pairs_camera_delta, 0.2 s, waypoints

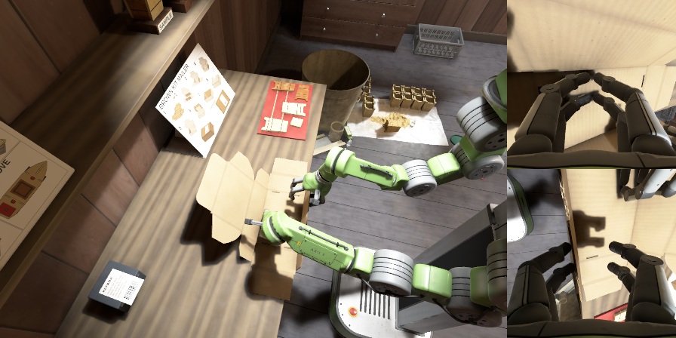R 178 100 1043, -29 48 83, -93 -35 -12, 55, tips 18 -37 147, 18 34 146, -18 34 146, -18 -35 147. L 53 199 1044, -7 14 99, 19 -97 15, 4, tips 19 10 147, 18 -10 147, -18 -7 145, -18 10 147. Base. Camera 996, -3 -56 -83

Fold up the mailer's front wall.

R: position x=+12 y=+6 z=+5 rotation rx=+0.0 ry=-0.1 rz=+0.0 grip=+16 thumb thumb_x=+0 thumb_y=-6 thumb_z=+0 index index_x=+0 index_y=+9 index_z=+0 middle middle_x=+0 middle_y=+9 middle_z=+0 ring ring_x=+0 ring_y=-11 ring_z=+0 | L: position x=+4 y=+11 z=+11 rotation rx=-0.7 ry=+0.2 rz=+0.3 index index_x=+0 index_y=+0 index_z=+0 middle middle_x=+0 middle_y=-44 middle_z=+7 ring ring_x=+0 ring_y=-1 ring_z=-1
